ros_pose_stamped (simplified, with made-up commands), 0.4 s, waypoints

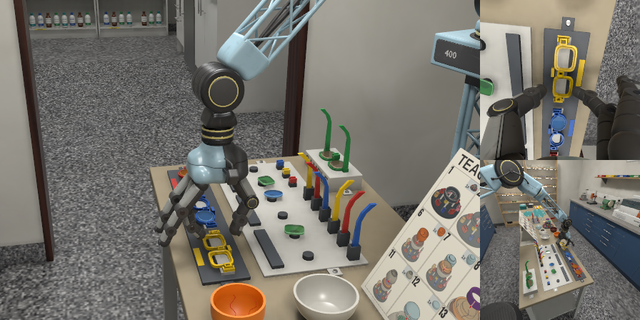R 880 43 45, 3 8 -100, 97 -25 1, 47, tips 0 -37 175, 30 108 170, 0 34 178, -30 106 170. Base. Camera 1350 908 630, -47 -78 -41, -86 50 3
pose: {position: {x: 0.8803, y: 0.0432, z: 0.0446}, orientation: {x: -0.789, y: -0.613, z: -0.039, w: 0.023}}
gripper: {position: 0.0474}
thumb: {thumb_x: 0.0000, thumb_y: -0.0371, thumb_z: 0.1754}
index: {index_x: 0.0303, index_y: 0.1081, index_z: 0.1695}
middle: {middle_x: 0.0000, middle_y: 0.0335, middle_z: 0.1777}
ring: {ring_x: -0.0303, ring_y: 0.1063, ring_z: 0.1704}
base: {forward: 0.0000, left: 0.0000, turn_left: 0.000}

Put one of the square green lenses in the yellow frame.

pose: {position: {x: 0.8279, y: 0.0544, z: 0.0507}, orientation: {x: -0.649, y: -0.760, z: -0.022, w: 0.020}}
gripper: {position: 0.0427}
thumb: {thumb_x: 0.0000, thumb_y: -0.0330, thumb_z: 0.1754}
index: {index_x: 0.0303, index_y: 0.1247, index_z: 0.1568}
middle: {middle_x: 0.0000, middle_y: 0.0305, middle_z: 0.1776}
ring: {ring_x: -0.0303, ring_y: 0.1247, ring_z: 0.1570}
base: {forward: 0.0001, left: 0.0000, turn_left: 0.000}
